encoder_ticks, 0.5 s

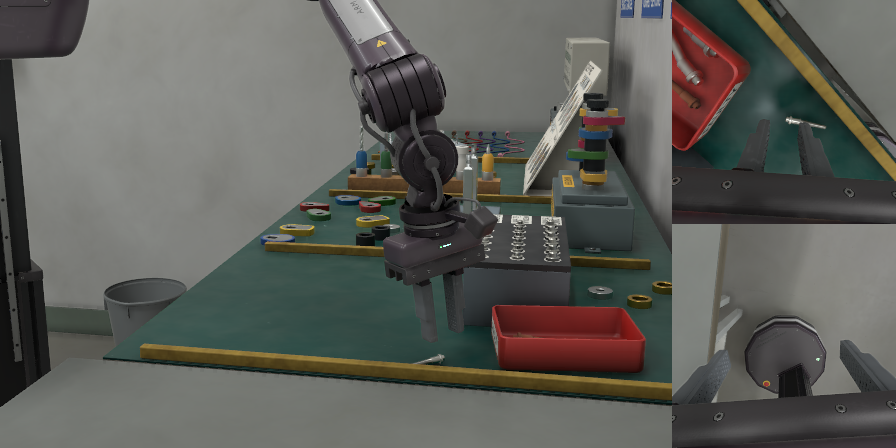R joints -8 1 -3 113 3 -104 24, 404 -216 1004, 0 0 -100, -41 -91 0, 110. L joints 81 33 -126 50 -54 11 -68, 578 397 952, 3 13 -99, -5 -99 -13, 28. Torso joints 944. Base. Camera 1348 -226 1311, -83 51 -23, 53 85 -1
1953,2061,2019,3330,2080,862,2326,110,2971,2426,610,2616,1438,2176,1279,28,944,0,0,2048

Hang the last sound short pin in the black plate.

1952,2061,2019,3328,2080,864,2326,110,2962,2431,618,2589,1446,2219,1014,28,945,0,0,2048
